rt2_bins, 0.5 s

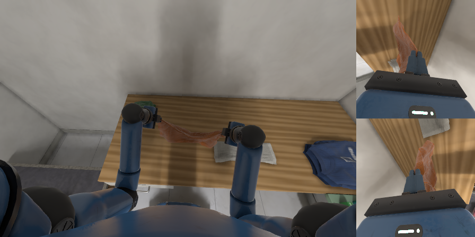R 458 -207 1159, 54 7 -84, -83 20 -52, 3. L 519 124 1160, 48 -25 -84, 85 -11 52, 4. Base. Head 3 54. Camera 106 1 1758, 58 3 -82, 5 -100 0

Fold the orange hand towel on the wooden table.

0 128 128 128 128 128 127 251 128 128 128 128 128 128 239 127 129 128 128 128
